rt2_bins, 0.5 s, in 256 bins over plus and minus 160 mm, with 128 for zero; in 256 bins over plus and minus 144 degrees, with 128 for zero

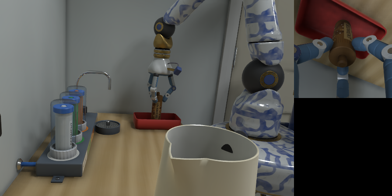R 320 -211 109, 0 0 -100, 100 -4 0, 30, tips 0 -24 145, 19 11 146, -21 12 146. Camera 513 642 307, -17 -96 -22, -98 16 8

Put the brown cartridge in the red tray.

0 129 128 121 128 128 128 210 128 118 133 141 135 135 115 135 135
